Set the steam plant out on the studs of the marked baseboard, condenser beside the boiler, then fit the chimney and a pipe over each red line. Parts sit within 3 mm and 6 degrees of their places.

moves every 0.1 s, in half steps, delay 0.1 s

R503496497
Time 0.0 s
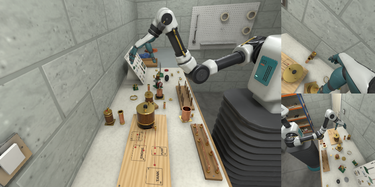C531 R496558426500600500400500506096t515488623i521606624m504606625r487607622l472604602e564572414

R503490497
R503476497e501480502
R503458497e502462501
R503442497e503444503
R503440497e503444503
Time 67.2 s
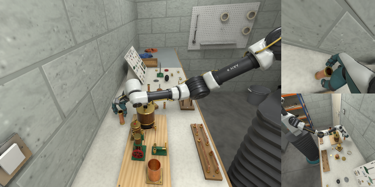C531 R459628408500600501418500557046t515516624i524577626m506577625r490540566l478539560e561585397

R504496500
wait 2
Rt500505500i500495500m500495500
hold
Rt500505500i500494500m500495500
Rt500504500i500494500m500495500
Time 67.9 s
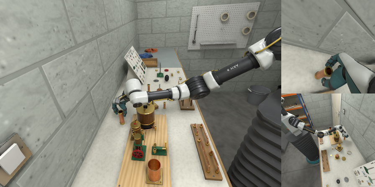C531 R460628408500600501418500557036t516521624i524572626m506572625r490540566l478539560e561585397

Rt499504500i500494500m500495500
Rt499504500i500494500m500495500
Rt500504500i500494500m500495500
Rt500505500i500494500m500495500
Rt500505500i500499500m500495500
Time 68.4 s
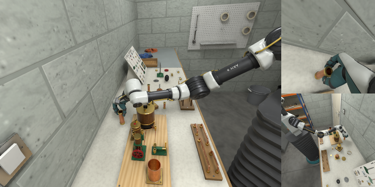C531 R459628408500600501418500557024t515526625i524564626m506564625r490540566l478539560e561585397

Rt500500499m500495500
Rt501505499i499495499m500498499
Rt501514496i499490497m500495497r500500498l501501498
Rt502519495i499489497m500494497r500500497
Rl501501497
Rt502518495m499494497r500500497
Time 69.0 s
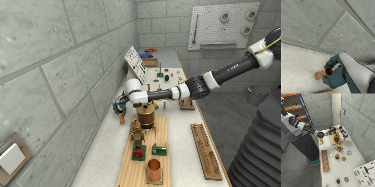C531 R460628408500600501418500557020t515527624i524563626m507562625r490540564l479540558e561585397

Rt502518495i498490497m499493497r500500497l501500498
Ri498489497r500500497l500500498
Rt502519494r500500497l500500498
Rl500500498
R503494499t502520494i497489496m500492497r500501497l500501498
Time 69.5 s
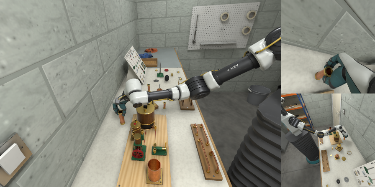C531 R460628408500600501418500557020t515528624i525563626m506562625r490540560l479540554e561585397

R504476500i497488496l500501498
R503452499t502520494r500501498l500501498
R501424492500496500500t502522493i498487495m500491496r500501498
R499406478500492500500t502523493i498486495l500501499
R496396458500482500500r499501499
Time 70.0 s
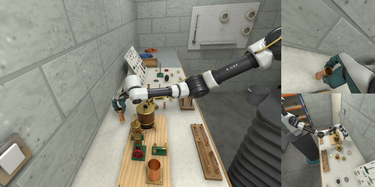C531 R459620408500600501417500555020t515528624i524563626m506562625r490542556l478541551e560583399

R492398440500472500500r499501500
R490402428500464500500
R489408426499460502500
R488412427497458501500
R488414427498458499500
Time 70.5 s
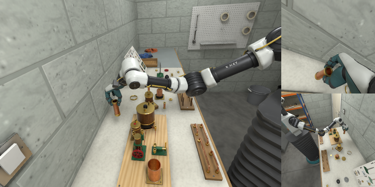C531 R456597393499600501405499532019t515528624i525562626m506562625r489543556l478542551e554577394

R490416428500460500500
R491420426499464502500
R493436433499472502500
R493456444498478499500
R497478467
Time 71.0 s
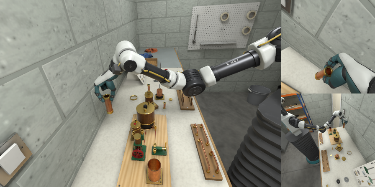C531 R453580376499600500400499503019t515528624i525562626m506562625r489543556l478542551e547569382

R501490485
R503494499499500502500
hold
hold
B499502497
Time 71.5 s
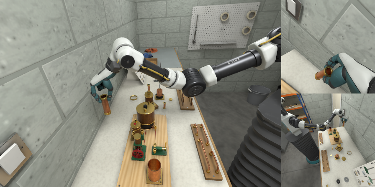C531 R453578373499600499400499499019t515528624i525562626m506562625r489543556l478542551e547569381

B495509487
B490520470
B485531453
Rt504523492 B481540439
B478545432
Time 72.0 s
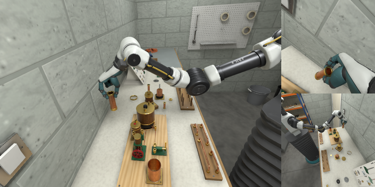C531 R465579387499600499400499509019t515528624i525562626m506562625r489543556l478542551e564569387

B478546432
B479543436
B483535447
B488524462
B494512481
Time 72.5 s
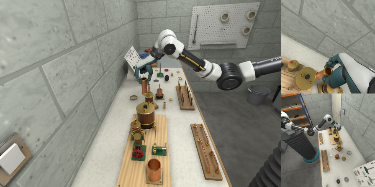C531 R501577411498600500405499531019t516528624i525563626m506562625r489543556l478542551e593568391

hold
hold
hold
hold
hold
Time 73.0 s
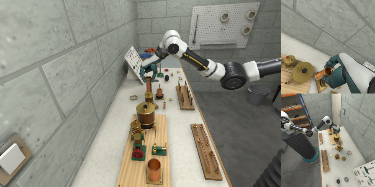C531 R502579415499600499406500533019t516528624i525563626m506562625r489543556l478542551e595568391

R510490492t502523493
hold
hold
hold
hold
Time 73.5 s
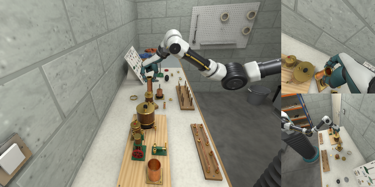C531 R503578414499600499405499533019t515528624i525562626m506562625r489543556l478542551e595569391

R500486490500506500500
R496480478500514500500
R489484466500520500500
R483500458500526500500
R481512456500528500500
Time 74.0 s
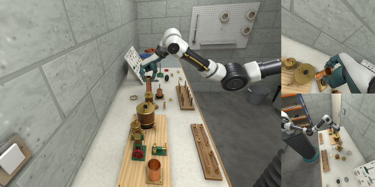C531 R501577410499600499409499541019t515528624i525562626m506562625r489543556l478542551e591567384

R481520456502530500500
R483526462502524500500
R487532468502518502500
R494532482500510502500
R500528492
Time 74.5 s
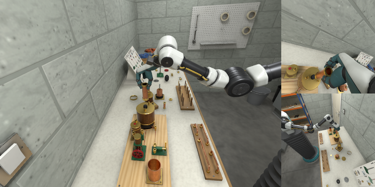C531 R496584401499600500419499559019t515528624i525562626m506562625r489543556l478542551e589568374

R504514498
hold
hold
hold
R504496498
R504498498
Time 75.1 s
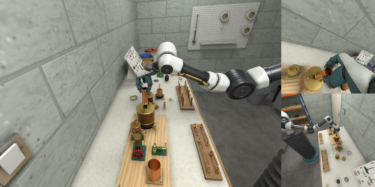C531 R496587401498600500420499559019t515528624i525562626m506562625r489543556l478542551e590569374

R504500498498500500500
R504502498
R504502498498500500500
R504504498
R502504498
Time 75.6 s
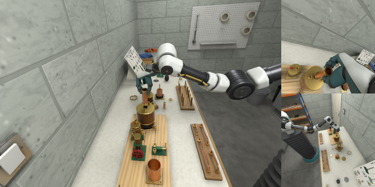C531 R496589401499600499420500559019t515528624i525562626m506562625r489543556l478542551e590570374

R502508498
R502508498
R504506498
R504506498
R504506498
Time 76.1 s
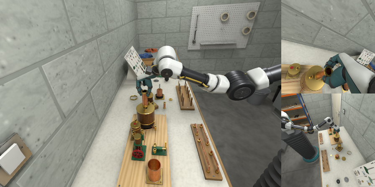C531 R496592401499600499420500559019t515528624i525562626m506562625r489543556l478542551e591571374

R504506498
R504506498
R504506498
R502506498
R502504498
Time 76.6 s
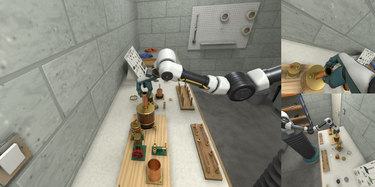C531 R496594401499600499420500559019t515528624i525562626m506562625r489543556l478542551e592572374

hold
hold
Rt500512497i498493498m500496499
Rt500499500i500499500m500499500
Rt500498500i500502500m500502500
Rt500496500i500504500m500504500
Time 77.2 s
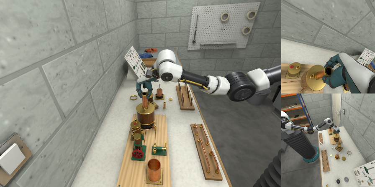C531 R496595401499600499420500559022t515526625i525563626m506563625r489543556l478542551e592572374

R504498498t500495500i500509500m500508500r500499502l500499501
Ri499507499r500499504l501498505
Rt500499500l500499503
Ri499500500r500499506l501499505
R504482500l501499504
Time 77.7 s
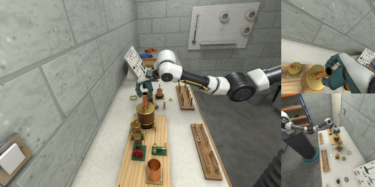C531 R496595401499600499420500559035t515522625i524572625m506571625r490541560l478540555e592573374

R504460500t500501500i500499500r500499505
R508434494r500500502l500500502
R518418486500498500500r500500502l500500501
R540438471500492500500
R567486453500488500500
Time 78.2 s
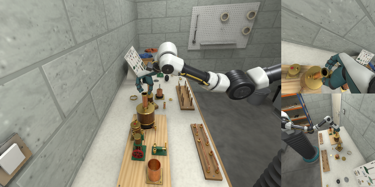C531 R498583399498600499419500559033t515523625i524571625m506571625r490540566l478539559e591570374

R585536441500484498500
R589560439500480498500
R589568445500478498500
R593574452500476498500
R595574460500476498500
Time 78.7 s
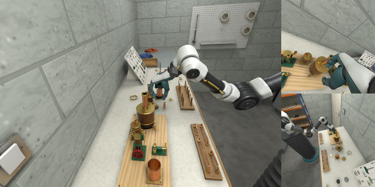C531 R517593387499600499411499546033t515523625i524571625m506571625r490540566l478539559e608592377

R599574468500474498500
R600574478500474498500
R602572488500476498500
R602570498500478498500
R602572502500478498500
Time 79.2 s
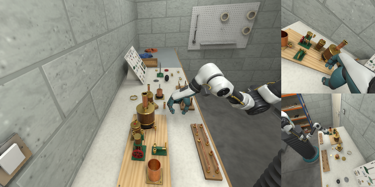C531 R540611381499600500404500527033t515523625i524571625m506571625r490540566l478539559e635604390

R596570504500480500500
R584564503500482500500
R566556503500486500500
R544548501500490498500
R522534498
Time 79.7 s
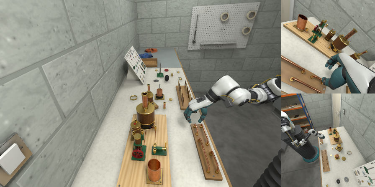C531 R561627383500600500401500513033t515523625i524571625m506571625r490540566l478539559e659602406

R508516498
hold
hold
R500498498
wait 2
R498500498
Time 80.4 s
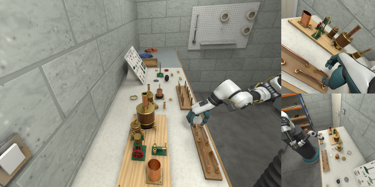C531 R563630383500600500401500512033t515523625i524571625m506571625r490540566l478539559e660602406

R496500498
hold
hold
hold
Rt500506500i500496500m500495500
hold
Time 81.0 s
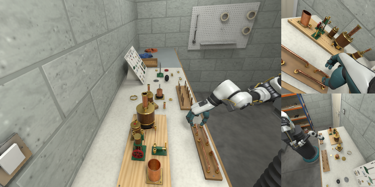C531 R562631383500600500401500512031t515524625i524570625m506570625r490540566l478539559e660602406

R500498496t500506500i500496500m500495500
Rt500504500i500496500m500495500
Rt500501500i500498500m500499500
Rt500506498i500497499m500498499r500500499
R500500498t500501500i500498500m500499500r501500500
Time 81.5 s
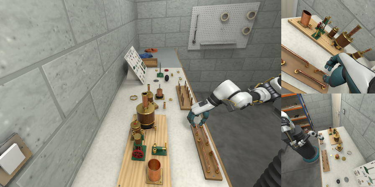C531 R562631383500600500401500512018t515531624i524564625m506564625r490540566l478539559e660602406

R500510498500500502500t500507498i500497499m500497499r500500499
R500520498t501513496i499494499m500494498r500500497l501500498
R500522496t500498500i500501500m500501500r500500501l501500500
R500516496t500501500i500499500m500499500r500500501
Rt499491503i501503501m500503502
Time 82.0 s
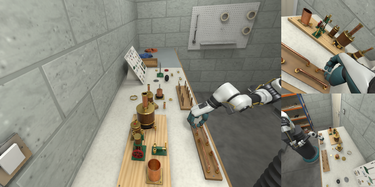C531 R562635383500600500401500512010t515536623i523561624m506561624r490540566l479539559e662603403

R500502498l500500501
hold
hold
Rt500506500i500496500m500495500
hold
Rt500506500i500495500m500494500
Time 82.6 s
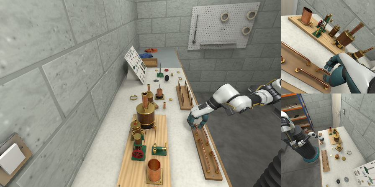C531 R562635383500600500401500512011t515534625i524561625m506560626r490540566l479539560e662604403

Rt500505500i500495500m500494500
Rt500505500i500495500m500494500
Rt500500499i500495500m500500499
Rt501507498i499499499m500497498
Rt501512496i499498498m500496497r500500498l500500498
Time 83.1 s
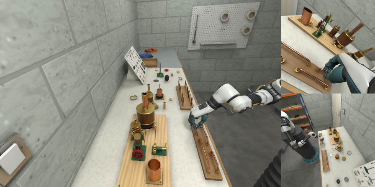C531 R562635383499600500401499512004t515536625i525555626m506556626r490540566l479539560e662604403

Rt502516495i498497498m499493497r500500497
Rt501514495i499495498l501500497
Rt501513496r500500497
Rt501512496i499494498r500500497l501501497
Rr500500497
